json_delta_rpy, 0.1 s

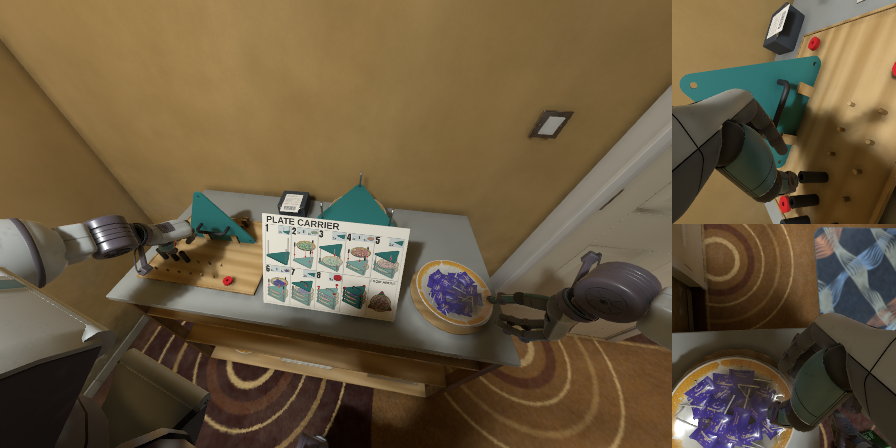R 523 -287 112, 27 65 -71, -26 -66 -70, 48, tips 21 24 153, 30 92 155, 6 93 155. L 371 705 107, 10 47 -88, -97 22 1, 15, tips 22 -33 153, 23 -82 155, 9 -54 93. Base. Head 22 46. Camera 119 30 708, 65 26 -72, 37 -93 0

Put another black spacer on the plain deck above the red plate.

{"left": {"position": {"x": -2.3, "y": 4.2, "z": -3.4}, "rotation": {"roll": 0.6, "pitch": -0.1, "yaw": -1.1}}}
